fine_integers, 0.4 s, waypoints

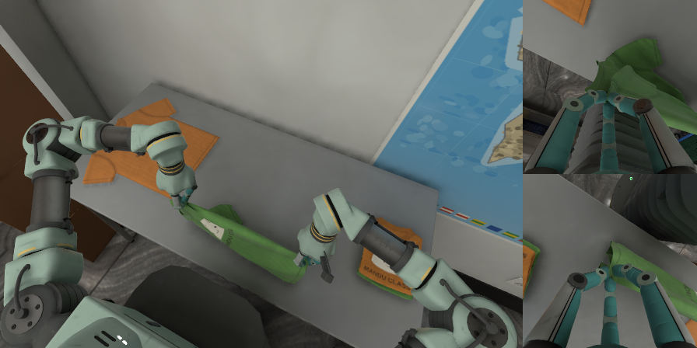R 394 -175 157, -18 0 -98, 1 100 0, 3, tips 0 -6 148, 10 6 147, -9 6 147. L 382 204 201, -10 0 -100, 86 -51 -8, 4, tips 0 6 147, 10 -7 148, -9 -8 146. Base. Camera 160 -128 888, 49 21 -85, 43 -90 3
39401,-17539,15670,-84,-29599,-38,282,0,-580,14761,967,641,14703,-894,611,14663,38223,20429,20129,-26819,-15343,1260,358,0,561,14698,970,-695,14781,-907,-757,14624,0,0,0

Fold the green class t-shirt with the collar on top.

38309,-17514,15103,-94,-29134,53,2752,0,2033,13008,-1990,-1098,12327,1934,-1118,12310,35635,20633,18701,-26793,-15340,1160,2660,0,-1886,13025,-2140,1221,12225,1760,1048,12436,-3,2,-1
